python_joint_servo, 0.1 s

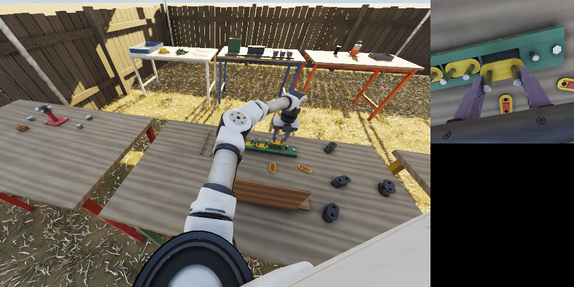R joints 25 98 103 52 76 85 -46, 675 -521 99, 0 -1 -100, -49 -87 1, 48. Torso joints 674. Base. Camera 248 -25 618, 67 -22 -71, -31 -95 0
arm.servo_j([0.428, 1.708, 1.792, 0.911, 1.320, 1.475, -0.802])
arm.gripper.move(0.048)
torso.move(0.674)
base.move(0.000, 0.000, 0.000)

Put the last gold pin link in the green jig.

arm.servo_j([0.431, 1.673, 1.808, 0.907, 1.341, 1.439, -0.795])
arm.gripper.move(0.038)
